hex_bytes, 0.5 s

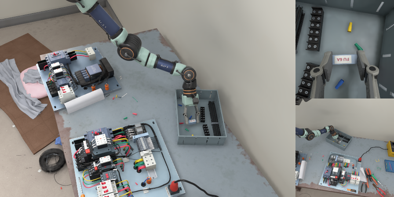R 231 1150 882, 11 81 -57, -98 -1 -20, 41. Base. Camera 1943, 1 75 67, 100 -1 0

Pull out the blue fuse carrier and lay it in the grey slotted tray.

78B7F48BA800800800B24800800800
